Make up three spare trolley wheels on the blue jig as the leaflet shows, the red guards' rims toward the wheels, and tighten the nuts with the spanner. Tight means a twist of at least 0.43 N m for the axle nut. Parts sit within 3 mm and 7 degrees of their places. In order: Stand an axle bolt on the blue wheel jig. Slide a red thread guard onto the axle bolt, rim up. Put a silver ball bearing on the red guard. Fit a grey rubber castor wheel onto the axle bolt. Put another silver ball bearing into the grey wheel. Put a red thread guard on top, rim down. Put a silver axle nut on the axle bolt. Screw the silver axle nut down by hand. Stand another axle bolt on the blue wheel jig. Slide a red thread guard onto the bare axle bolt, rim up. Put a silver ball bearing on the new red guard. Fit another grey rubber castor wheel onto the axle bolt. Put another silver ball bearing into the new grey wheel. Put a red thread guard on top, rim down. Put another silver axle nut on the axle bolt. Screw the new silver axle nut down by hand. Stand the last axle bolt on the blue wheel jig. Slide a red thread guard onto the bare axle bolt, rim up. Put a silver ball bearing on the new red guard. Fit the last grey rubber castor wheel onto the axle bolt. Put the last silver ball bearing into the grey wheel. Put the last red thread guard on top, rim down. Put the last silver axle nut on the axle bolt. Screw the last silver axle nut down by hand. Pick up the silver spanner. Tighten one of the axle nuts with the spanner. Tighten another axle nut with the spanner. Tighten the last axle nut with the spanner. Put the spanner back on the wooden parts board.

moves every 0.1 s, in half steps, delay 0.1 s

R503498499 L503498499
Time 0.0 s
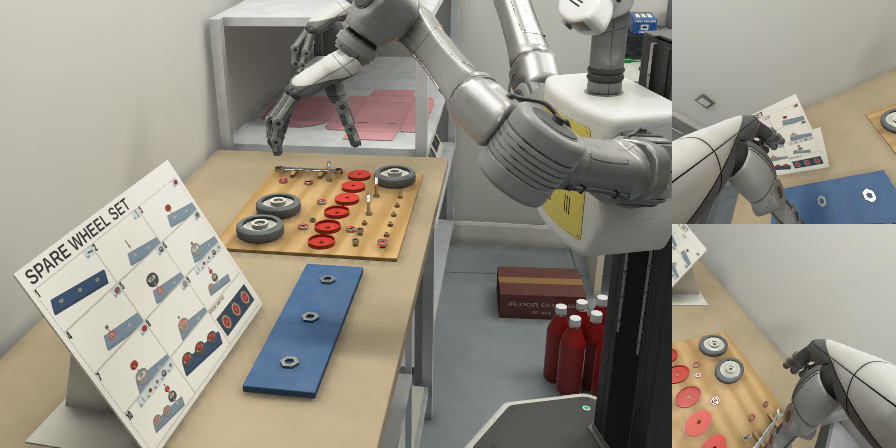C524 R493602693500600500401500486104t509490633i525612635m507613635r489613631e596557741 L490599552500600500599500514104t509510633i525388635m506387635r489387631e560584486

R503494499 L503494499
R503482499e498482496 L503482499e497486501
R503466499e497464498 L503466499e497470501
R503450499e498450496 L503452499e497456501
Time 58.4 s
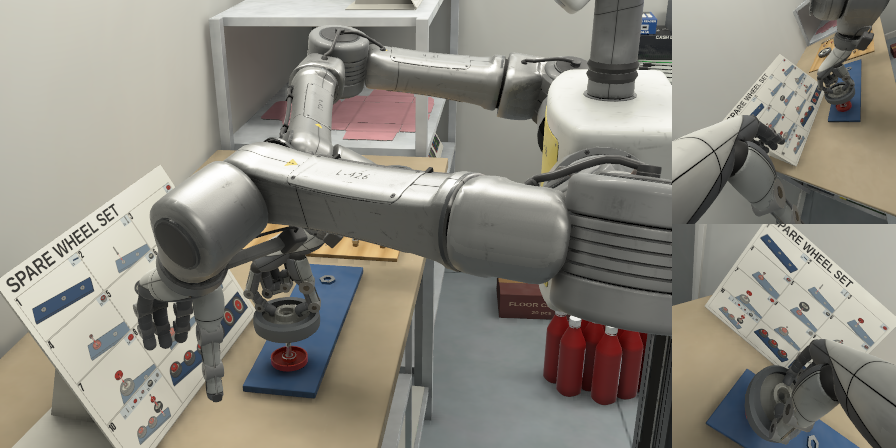C524 R478651509505600500402505521015t516528622i518571623m507549568r489546560e500575587 L460620432500600500555500417104t509510633i525388635m506387635r489387631e552561373

hold
R502498501
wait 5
R502498504
hold
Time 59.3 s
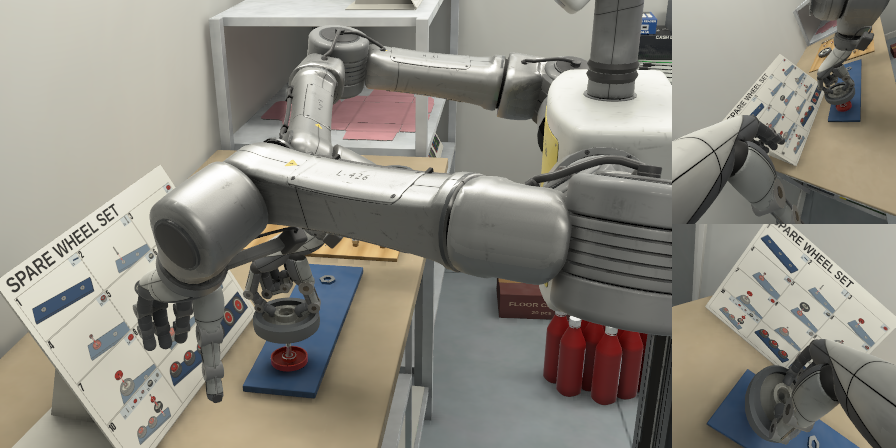C524 R478651509505600500402505521015t516528622i518571623m507549568r489546560e500576587 L460620432500600500555500417104t509510633i525388635m506387635r489387631e552561373

hold
R503496502
hold
R502502501503500499500
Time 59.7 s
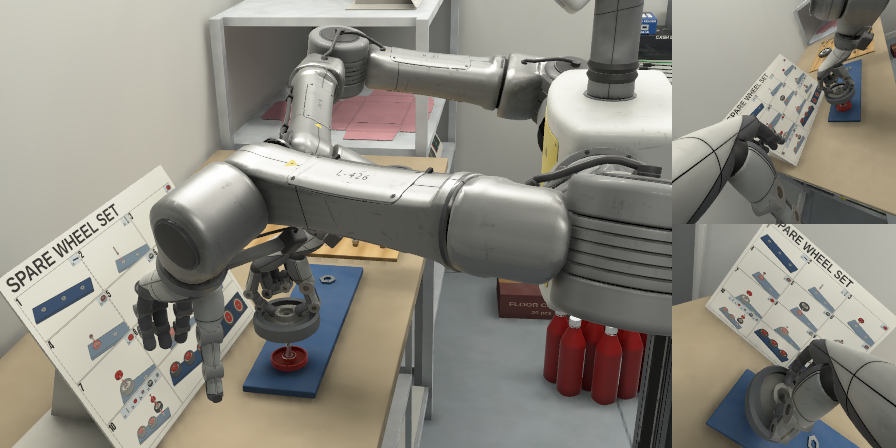C524 R478651509505600500402505521015t516528622i518571623m507549568r489546560e500576588 L460620432500600500555500417104t509510633i525388635m506387635r489387631e552561373

R502514501
R502520501
R502520501
R502518501
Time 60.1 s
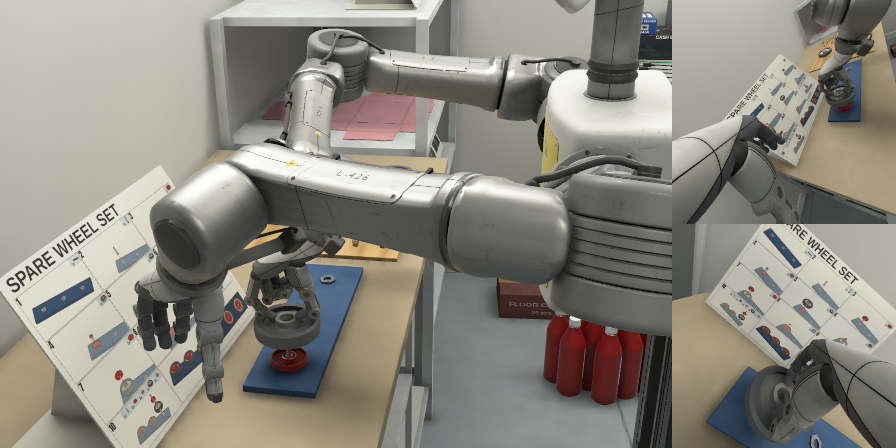C524 R478655509506600502402505521015t516528622i518571623m507549568r489546560e500578586 L460620431500600500555500417104t509510633i525388635m506387635r489387631e552561373

R503516502
R503522502
R503532502
R502536501
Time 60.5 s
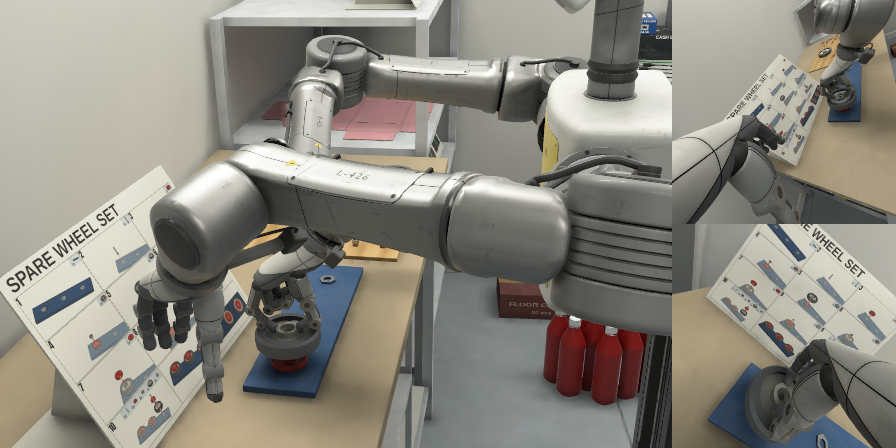C524 R478661509506600502402505521015t516528622i518571623m507549568r489546560e499581586 L460620432500600500555500417104t509510633i525388635m506387635r489387631e552561373

R502528501
R502514501
hold
R503498502
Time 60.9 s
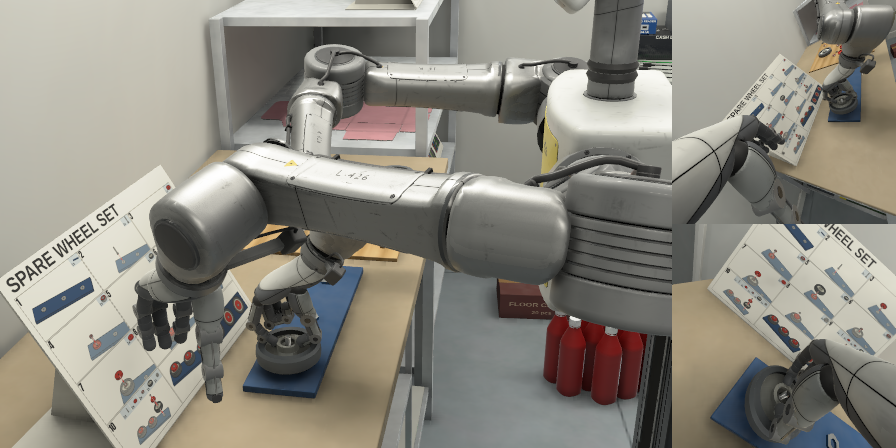C524 R478665509506600502402505521015t516528622i518571623m507549568r489546560e499584585 L460620432500600500555500417104t509510633i525388635m506387635r489387631e552561373

hold
hold
R502498501t501506498i500494498
R502498501500502500500t500499500i500499500
Ri500501500
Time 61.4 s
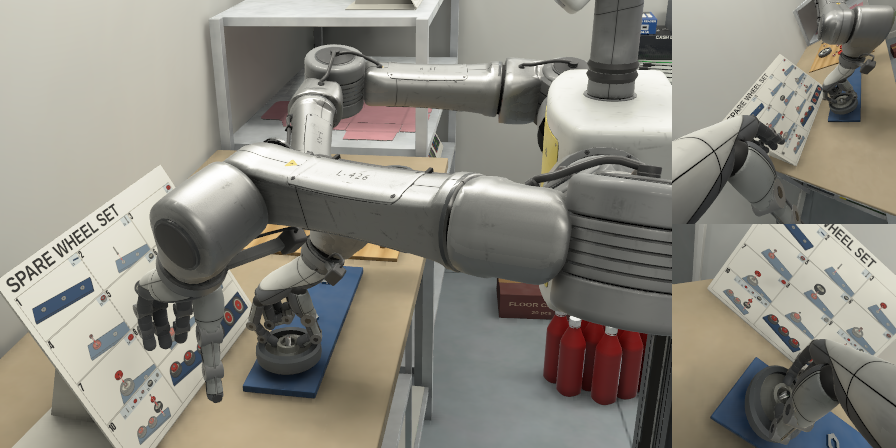C524 R478665509506600502402505521017t516527622i518572623m507549568r489546560e499584585 L460620432500600500555500417104t509510633i525388635m506387635r489387631e552561373

hold
Rt500500499i500501500
Rt500499500i500501500
R502496501t499496500i500503499
R502492501t500497500i500504499
R503486502t500499500
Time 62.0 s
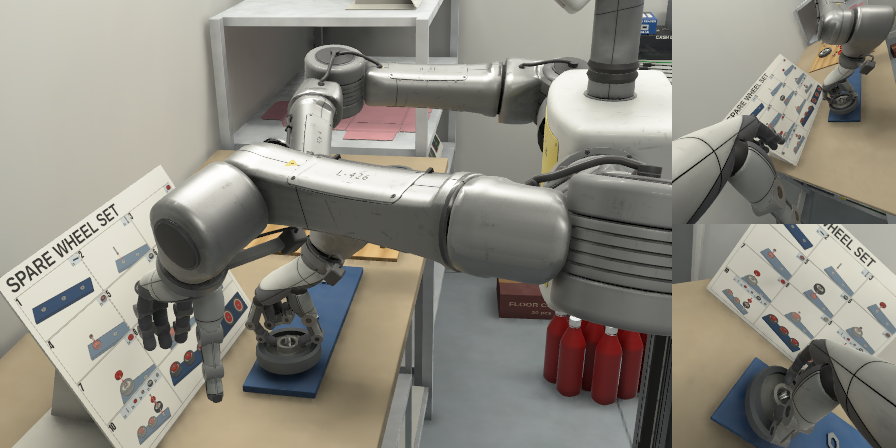C524 R478665509506600502402505521022t515524622i518575623m507549568r489546560e499583585 L460620432500600500555500417104t509510633i525388635m506387635r489387631e552561373

R503480502500498500500m500499504r500499504
R502480501i499500501m500498507r500499506
R502484501m500498508r500499506
Rm500500507r500499506
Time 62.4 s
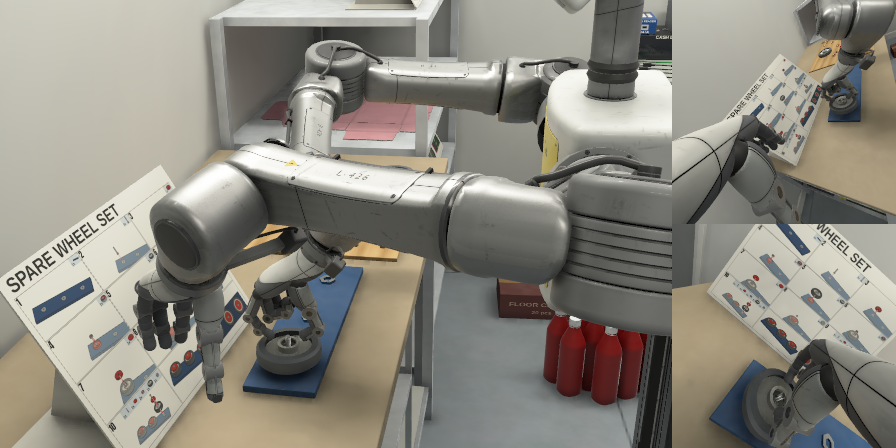C524 R478661509506600502402505521022t515524622i517578623m507547573r489545565e499581585 L460620432500600500555500417104t509510633i525388635m506387635r489387631e552561373

Rm500501505r500499505
hold
Rr500499502
R502496504t500501501i500498500
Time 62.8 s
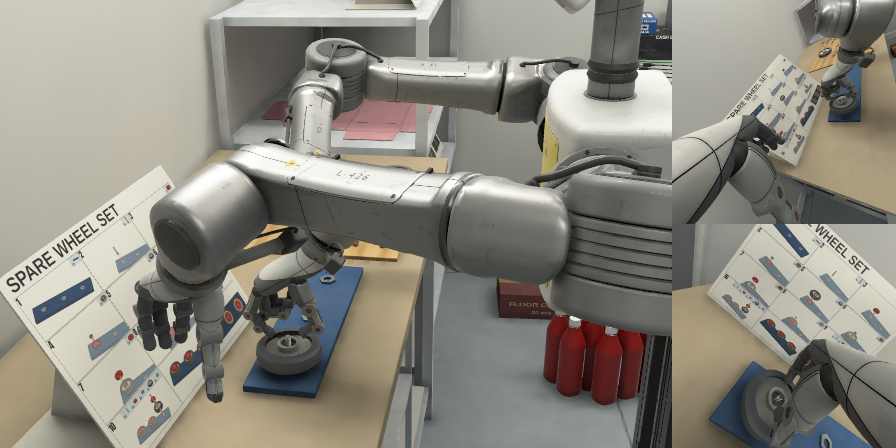C524 R478661509506600502402505521022t515524622i517577624m507547580r489544571e499581585 L460620432500600500555500417104t509510633i525388635m506387635r489387631e552561373

R504484509t500501500
R502472523t500505499i501494498m500500499r500500499
R501468555500502500500t500502500i500499500m500500501r500501500
R500470587500504500500t500504500i500496499m500499500r500500499
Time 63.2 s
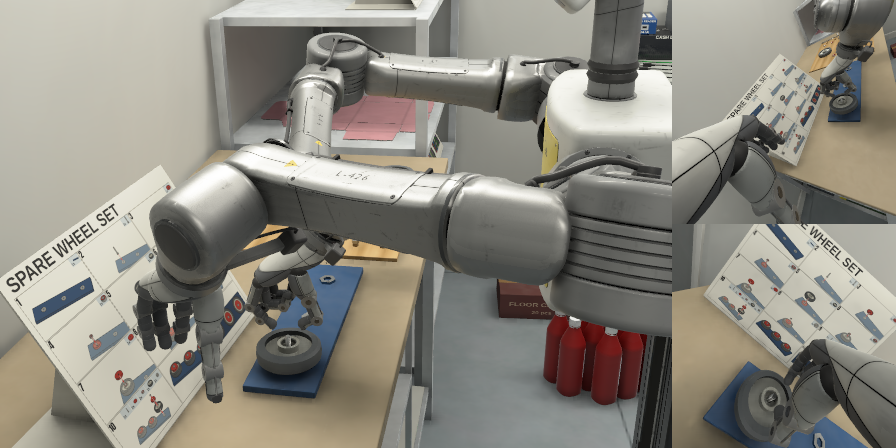C524 R478657514506600502402505521017t516527622i518573623m507547579r489543571e500578591 L460620431500600501555500417104t509510633i525388635m506387635r489387631e552561373

R501480609502512501500t500499501i500502501m500500501r500500501
R501490616502520501500
R502496619501524503500
R500498618501526503500
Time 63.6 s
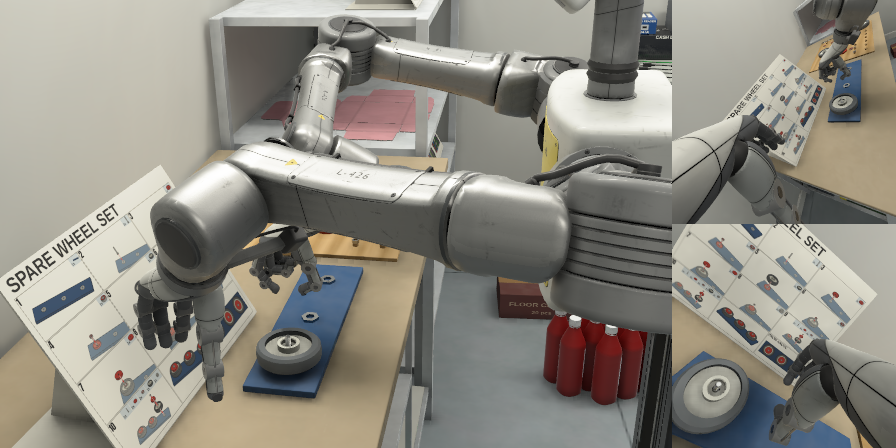C524 R478654537504600501405504532018t516527622i518575624m507547580r489543572e506574610 L460620432500600501555500417104t509510633i525388635m506387635r489387631e552561373

R501500616502526501500
R501500616502526501500
R502500619502524501500
R501498620501524503500
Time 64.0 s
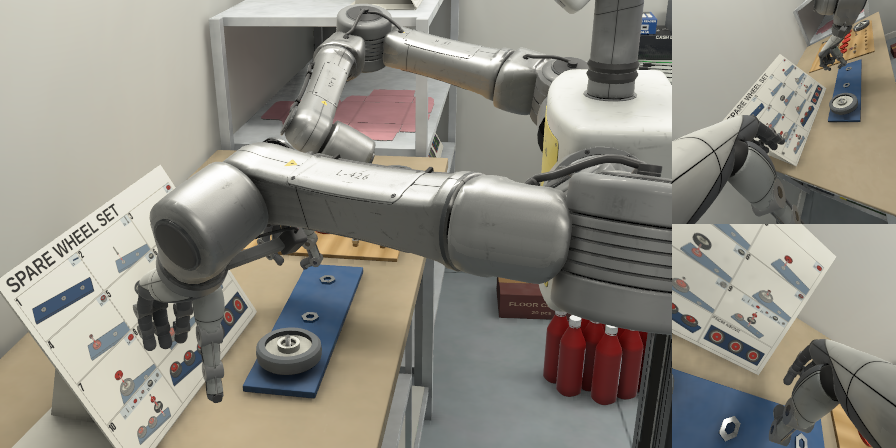C524 R478654560503600501413502548018t516526622i518575624m507547580r489543572e515573628 L460620432500600501555500417104t509510633i525388635m506387635r489387631e552561373

R500498618501524503500
R501498616502526501500
R501500616502526501500
R501498616502524504500
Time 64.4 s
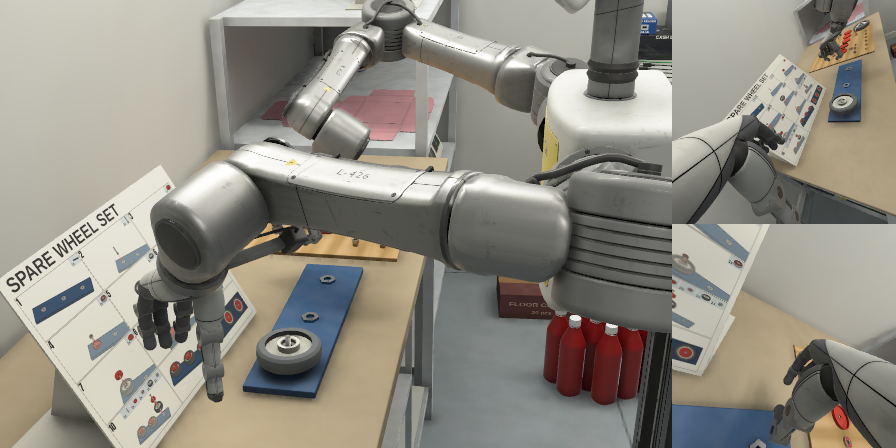C524 R478654584502600500423501563018t516526622i518575624m507547580r489543572e528572643 L460620432500600501555500417104t509510633i525388635m506387635r489387631e552561373

R500498618502524504500
R500498618501524503500
R501500616501524503500
R503502617501524503500
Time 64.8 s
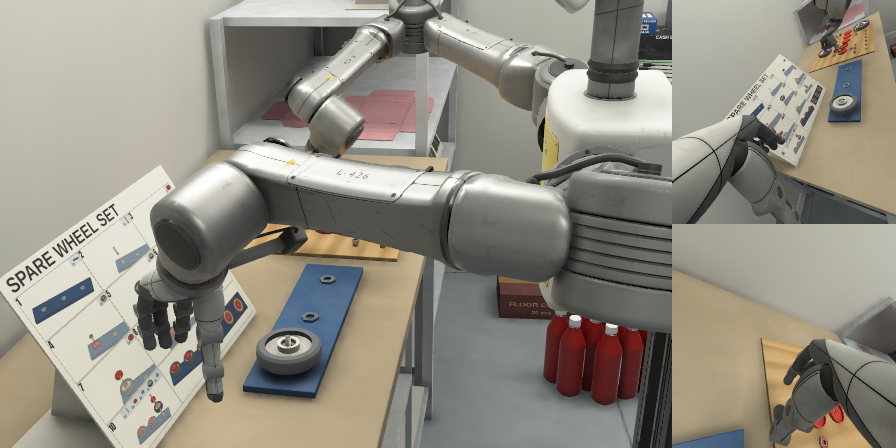C524 R477654608500600500434500575018t516526622i518575624m507547580r489543572e542572654 L460619432500600501555500417104t509510633i525388635m506387635r489387631e552561373

R501506616502522501500
R501512613502516501500e552500530
R501524597502508501500
R502532577
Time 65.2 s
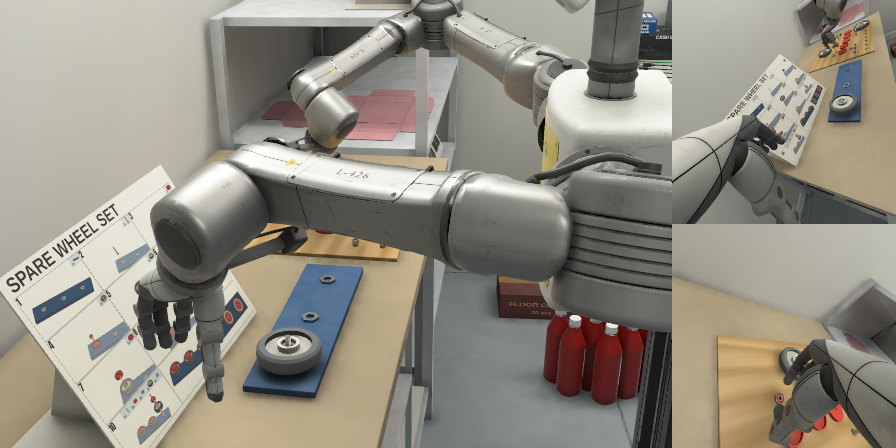C524 R477657631500600501443499582018t516526622i518575624m507547580r489543572e553572661 L460619432500600500555500417104t509510633i525388635m506387635r489387631e552561373

R503532544
R502524520
R501514503
R502506501
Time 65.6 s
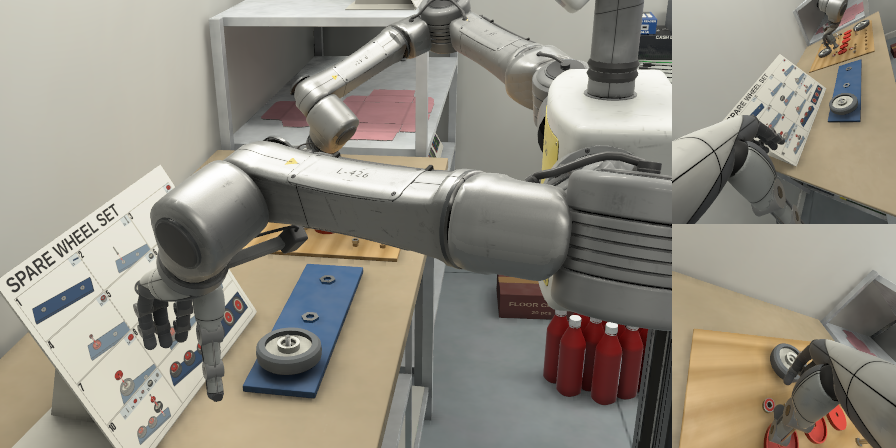C524 R478663637500600501443499582018t516526622i518575624m507547580r489543572e555575663 L460619432500600500555500417104t509510633i525388635m506387635r489387631e552561373

hold
R502500501
hold
hold
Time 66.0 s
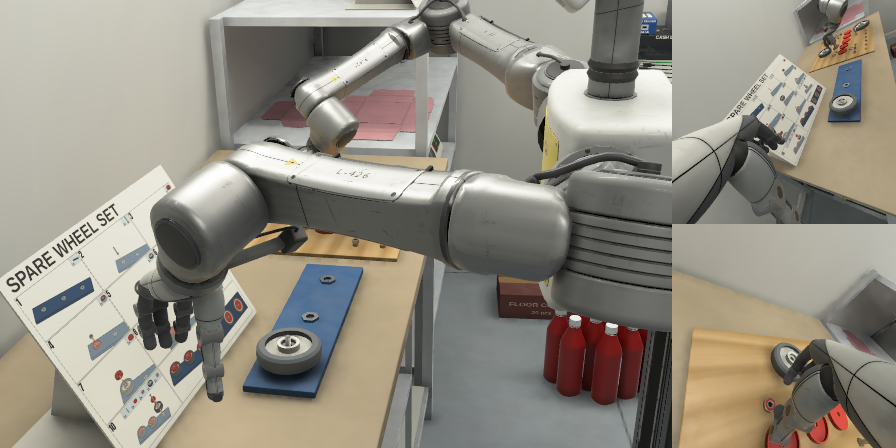C524 R477663637499600501443499582018t516526622i518575624m507547580r489543572e555575663 L460619432500600500555500417104t509510633i525388635m506387635r489387631e552561373

R503498499
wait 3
R502510501
R502526501
R503542502
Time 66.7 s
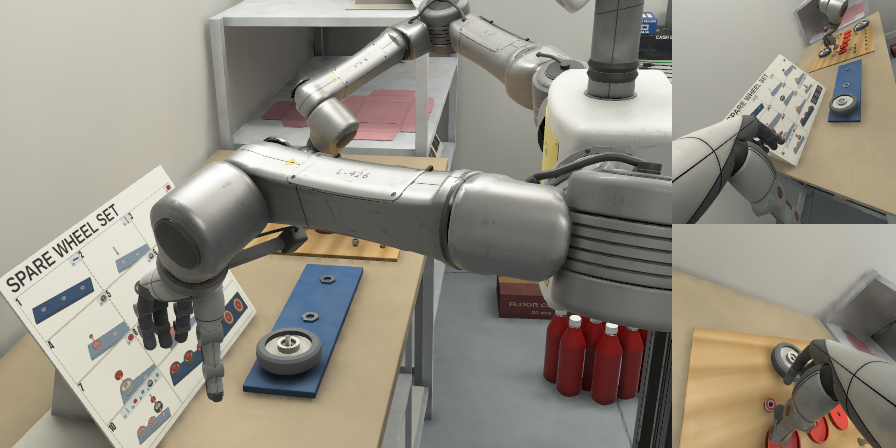C524 R478665637499600501443498582018t516526622i518575624m507547580r489543572e555576663 L460619432500600500555500417104t509510633i525388635m506387635r489387631e552561373

R504550500
R503540502
R503524502
R502510501
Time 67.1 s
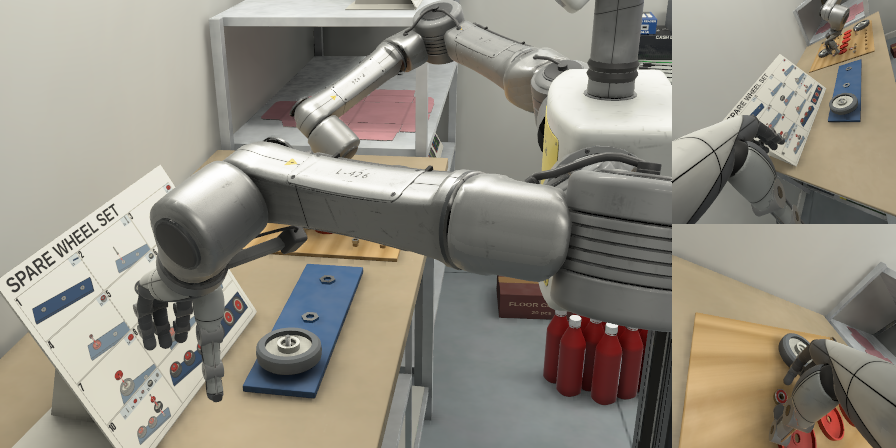C524 R478673637500600501443499582018t516526622i518575624m507547580r489543572e553580662 L460620432500600500555500417104t509510633i525388635m506387635r489387631e552561373

R503504499
hold
hold
Rt501502500i500498500
Rt501505500i500495500
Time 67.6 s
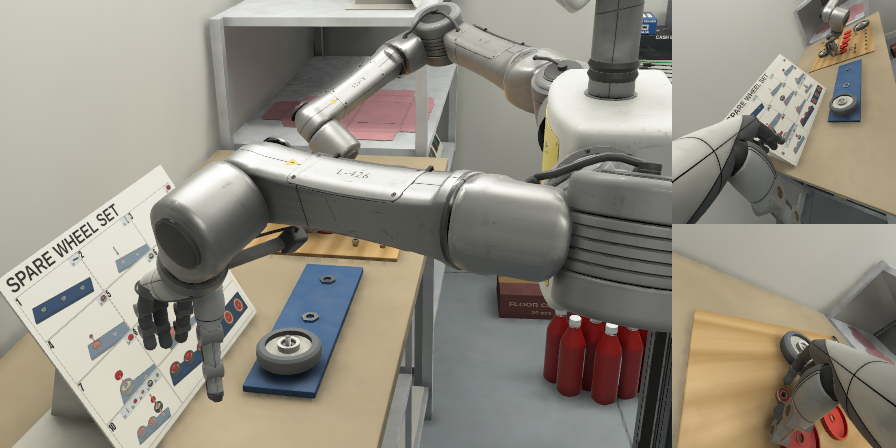C524 R478674637499600501443498582018t516527622i518575624m507547580r489543572e553581662 L460619432500600500555500417104t509510633i525388635m506387635r489387631e552561373

hold
Rt501505500i501495500
Rt501505500i501495500
Rt501505500
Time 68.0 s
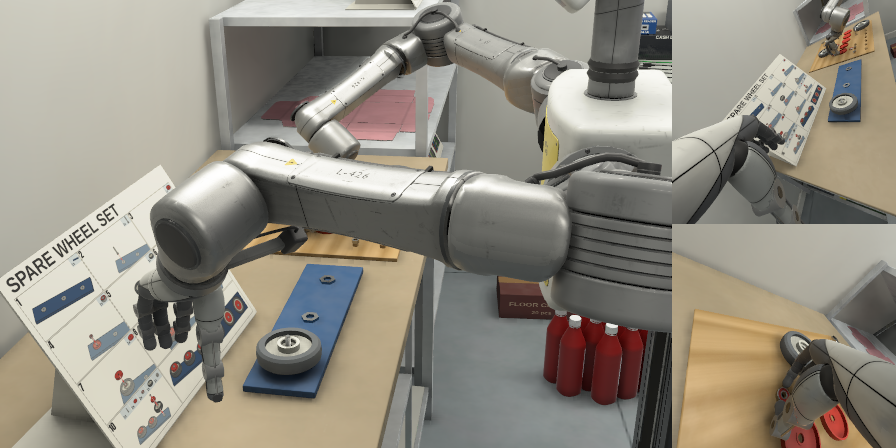C524 R478674637499600501443498582009t517533622i518569623m507547580r489543572e553581662 L460620432500600500555500417104t509510633i525388635m506387635r489387631e552561373

Rt500502500i500498500
Rt500502499i500498499m500500499r500500499
Rt500503499i500496499m500500496r500500497
Rt500504499
Rt500504499m500500497r500500497
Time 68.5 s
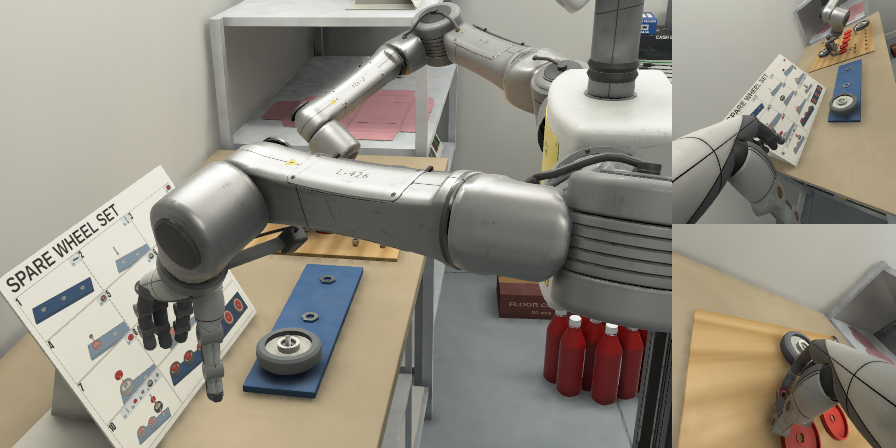C524 R478674637499600501443498582007t517534622i518568623m507547577r489544569e553581662 L460620432500600500555500417104t509510633i525388635m506387635r489387631e552561373

Rt500504499m500500497r500500497
Rt500503499m500500497r500500497
Rt500503499m500500497r500501497
R503492499
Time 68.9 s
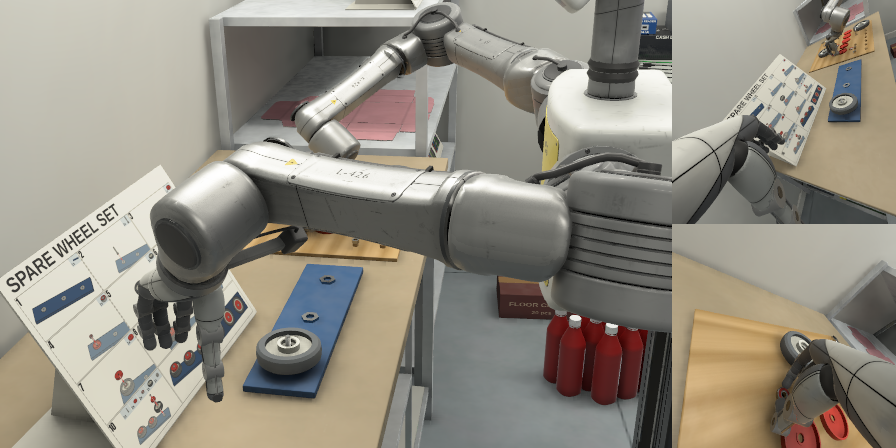C524 R478674637499600501443498582007t517535622i518568623m507547573r489544565e553581662 L460619432500600500555500417104t509510633i525388635m506387635r489387631e552561373

R502482497
R502474485t500503500m500500499r500501499
R501472468t500502500
R503480445499496502500t500503499m500500501r500500501
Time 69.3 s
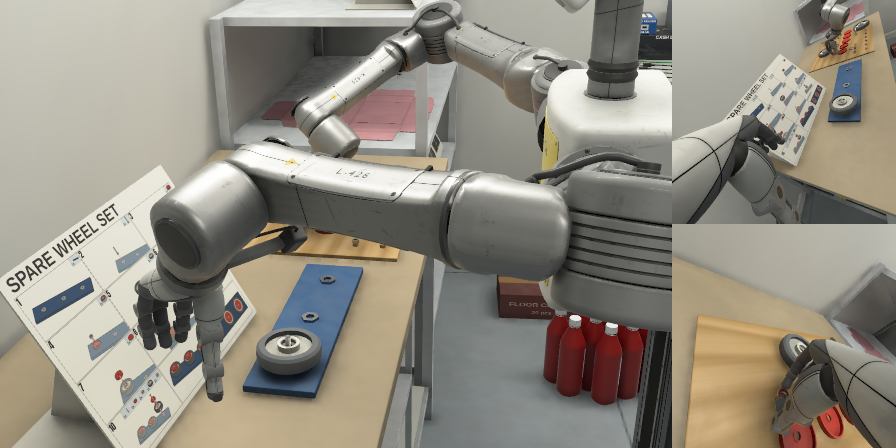C524 R478670634499600501443498582005t517535622i518567623m507547572r489545564e552579662 L460619432500600500555500417104t509510633i525388635m506387635r489387631e552561373

R504490429499492502500t500503499i501497499
R502494424499488502500t500503499e462500479
R501496423499486502500e456500473
R502498424499486502500
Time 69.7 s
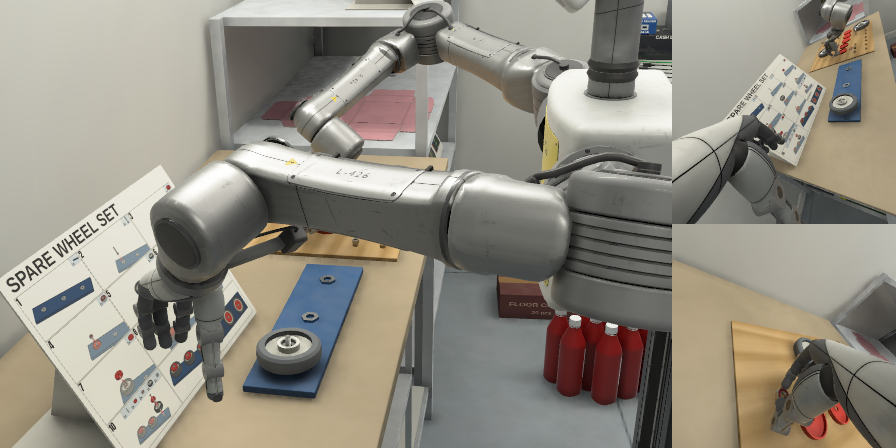C524 R478669619498600501437498578005t517535622i519567624m507547573r489545565e545579658 L460619432500600500555500417104t509510633i525388635m506387635r489387631e552561373

R503500422497486501500
R503498422497486501500
R503500422496486502500
R504500425496486502500
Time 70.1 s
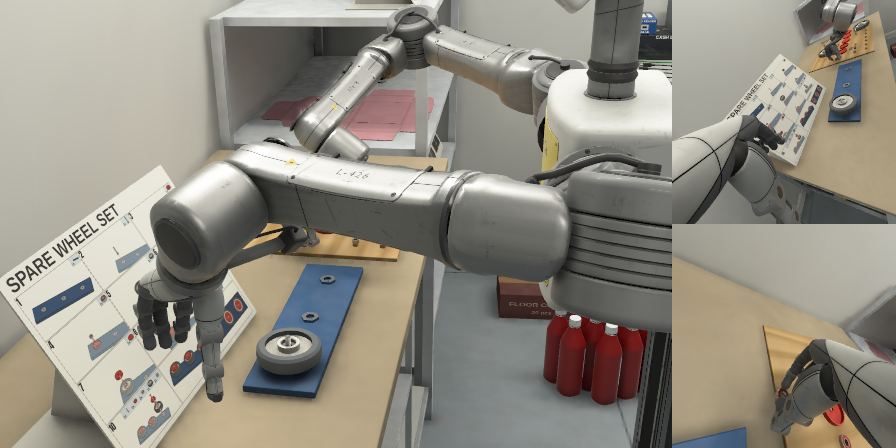C524 R478669603497600499430498571005t517535622i519567624m507547573r489545565e537580652 L460619432500600500555500417104t509510633i525388635m506387635r489387631e552561373

R504500425497486501500
R502498424499486502500
R503498422499486502500
R503498422498486503500
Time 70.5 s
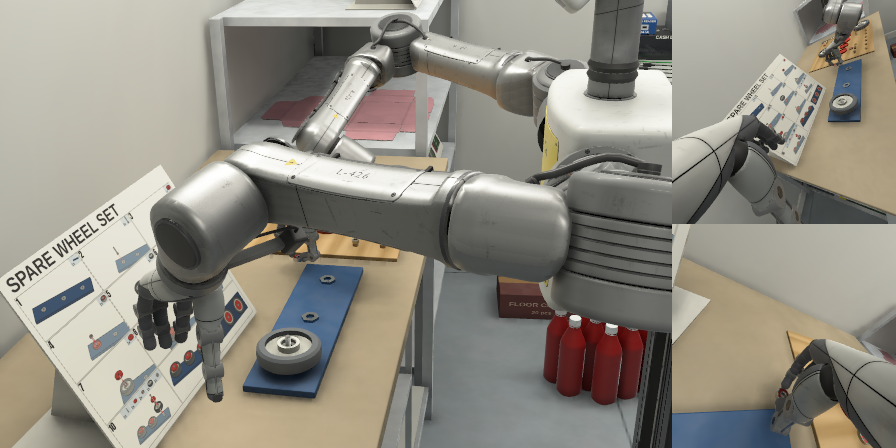C524 R478669587496600498423498564005t517535622i519567624m507547573r489545565e528582645 L460620432500600500555500417104t509510633i525388635m506387635r489387631e552561373

R504498425496486502500
R504500425496486502500
R502500424497486501500
R502498424499486502500
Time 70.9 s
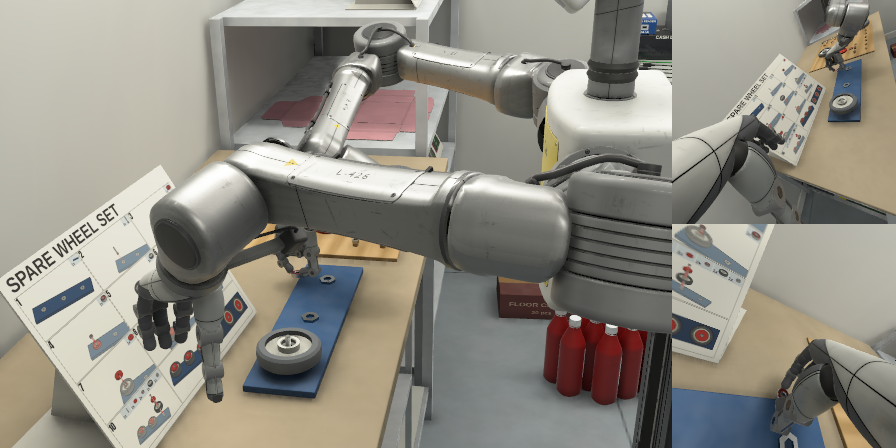C524 R478669570495600495417498556005t517535622i519567624m507547573r489545565e519585636 L460620432500600500555500417104t509510633i525388635m506387635r489387631e552561373

R502498424498486503500e461504445
R504498425498486503500
R504496425496486502500
R504490425496486502500
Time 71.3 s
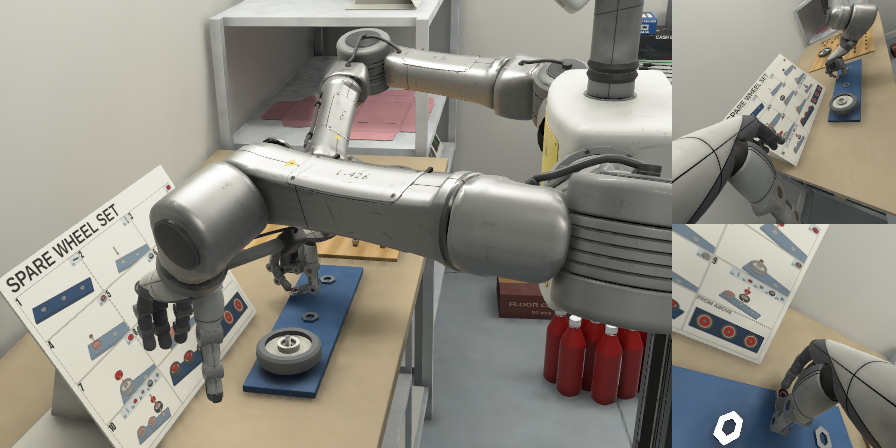C524 R478669555494600494412497548005t517535622i519567624m507547573r489545565e512586625 L460620431500600500555500417104t509510633i525388635m506387635r489387631e552561373

R504486425497486501500
R503480427499486502500
R502472428498486503500
R503466431496486502500
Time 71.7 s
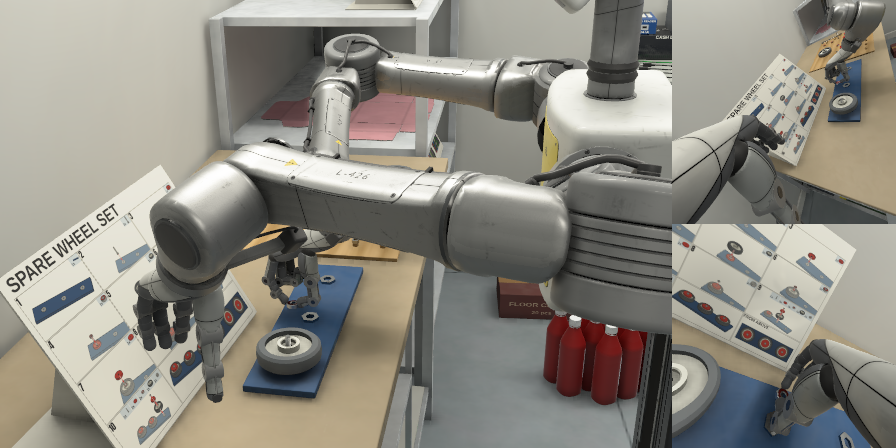C524 R478665539493599492408497539005t517535622i519567624m507547573r489545565e506585614 L460620432500600500555500417104t509510633i525388635m506387635r489387631e552561373

R503464434497486501500
R503464434498486503500
R504468432498486503500
R504476429496488502500
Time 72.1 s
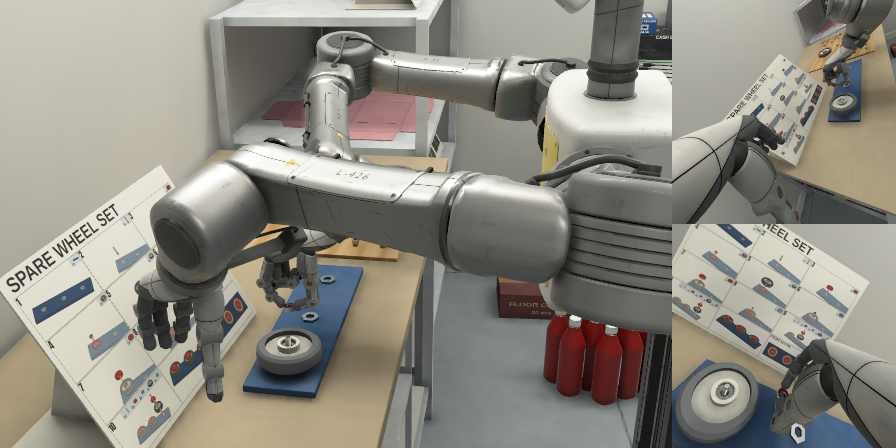C524 R478658525492599491405496530005t517535622i519567624m507547573r489545565e503581604 L460620432500600500555500417104t509510633i525388635m506387635r489387631e552561373

R504484429497488501500
R503492438499488502500
R503498450499490502500
R503500469497494501500
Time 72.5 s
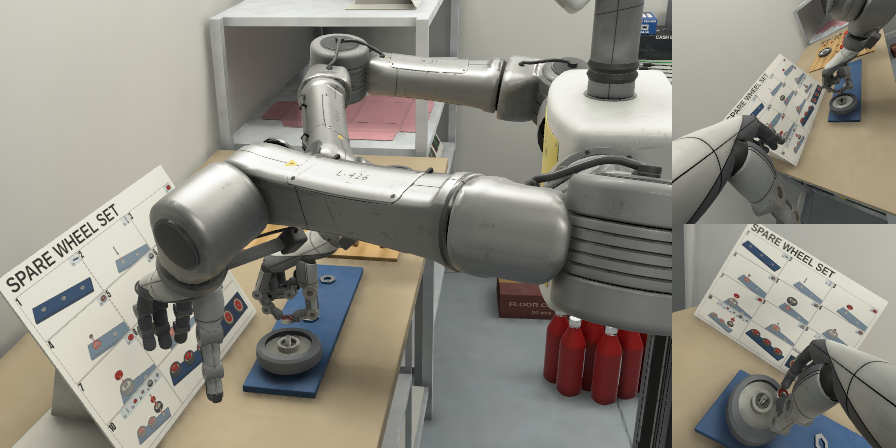C524 R478656512493599489403495522005t517535622i519567624m507547573r489545565e501581594 L460620431500600500555500417104t509510633i525388635m506387635r489387631e552561373

R503500483497496501500
hold
R501498498
R503498499
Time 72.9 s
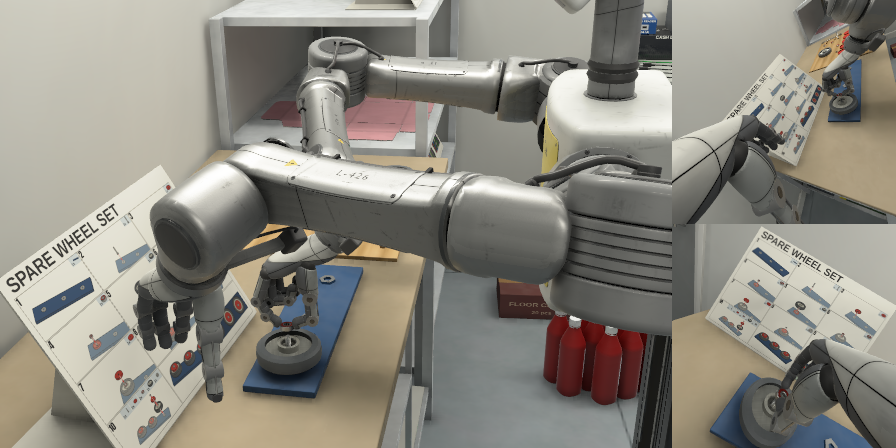C524 R478657509493599488402495521005t517535622i519567624m507547573r489545565e500581593 L460620432500600500555500417104t509510633i525388635m506387635r489387631e552561373

R503498499
hold
hold
R502500501504500500500
R503504499509500501500
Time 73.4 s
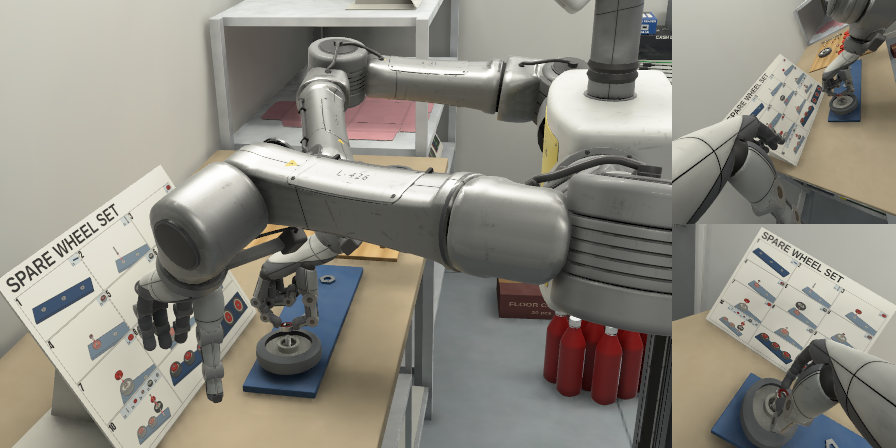C524 R478657509493599488402495521005t517535622i519567624m507547573r489545565e500581592 L460620432500600500555500417104t509510633i525388635m506387635r489387631e552561373

R504506498512500500500
R503506499510500499500
R500508500507500500500
R502512501
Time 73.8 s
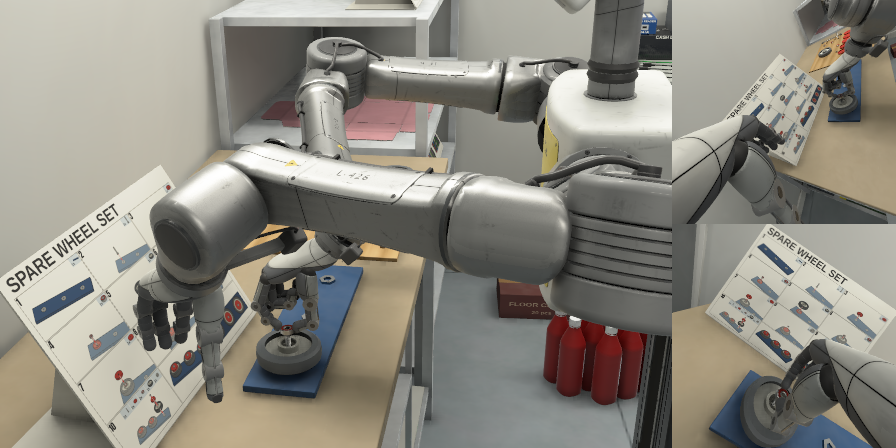C524 R478658509493600495402494520005t517535622i519567624m507547573r489545565e500581588 L460620431500600500555500417104t509510633i525388635m506387635r489387631e552561373

R503514502
R503516502
R502514501
R502512501
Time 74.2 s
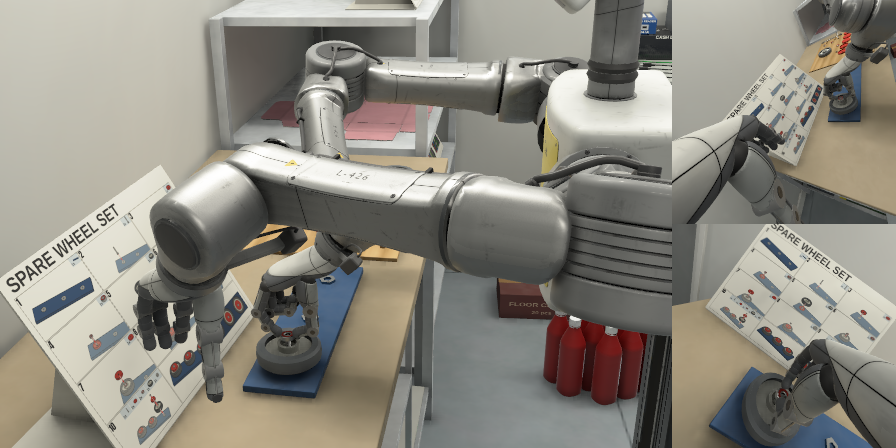C524 R478661509493600496402494520005t517535622i519567624m507547573r489545565e499583587 L460620432500600500555500417104t509510633i525388635m506387635r489387631e552561373

hold
R503502502
hold
hold
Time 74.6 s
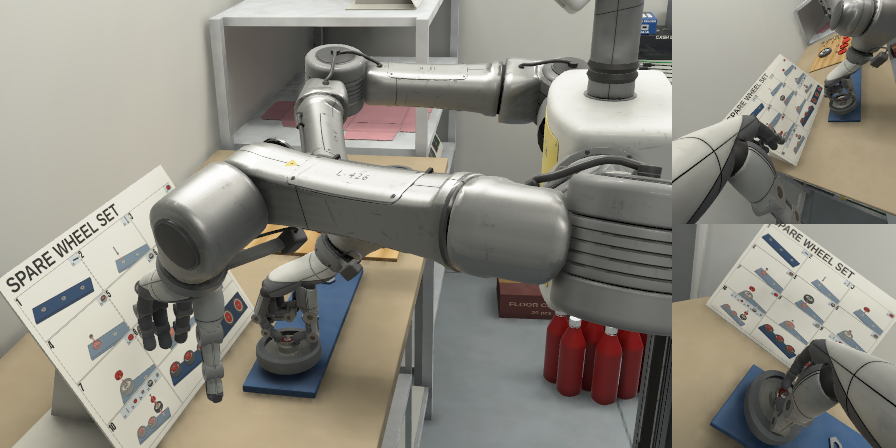C524 R478663509493600496402494520005t517535622i519567624m507547573r489545565e499584587 L460620432500600500555500417104t509510633i525388635m506387635r489387631e552561373

Rt500502500
R502498501500502500500t500501500i500499500
Rt500499500i500501500
hold
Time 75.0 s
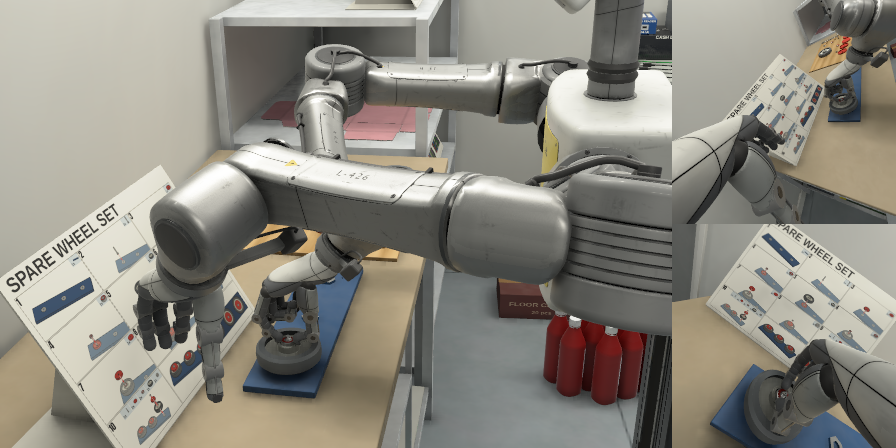C524 R478663509493600496402494521005t517535623i519566624m507547573r489545565e499584586 L460620432500600500555500417104t509510633i525388635m506387635r489387631e552561373

R502496501t500498500i500502500
R502490501t499495500i499505500m500500503r500499503
R503478502t499492500i499508500m500500505r500499504
R505464510t498490500i498510500m500500505r500499504
